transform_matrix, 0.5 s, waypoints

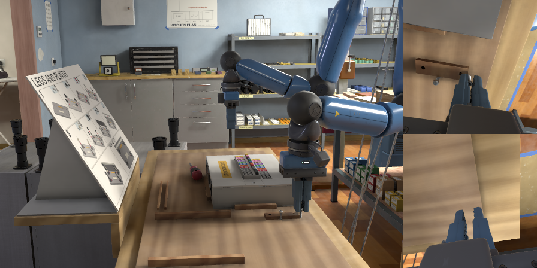R 471 -285 114, 0 0 -100, 0 -100 0, 14. L 379 335 42, 0 1 -100, -100 1 0, 7. Base. Camera 645 1301 414, -4 -98 -20, -100 5 -1
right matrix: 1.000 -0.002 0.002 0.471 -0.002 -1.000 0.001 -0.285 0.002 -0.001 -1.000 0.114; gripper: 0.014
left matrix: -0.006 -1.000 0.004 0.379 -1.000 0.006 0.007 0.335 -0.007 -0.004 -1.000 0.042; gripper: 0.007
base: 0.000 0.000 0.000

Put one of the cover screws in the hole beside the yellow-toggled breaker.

left matrix: -0.006 -1.000 0.008 0.387 -1.000 0.006 0.004 0.307 -0.004 -0.008 -1.000 0.097; gripper: 0.000
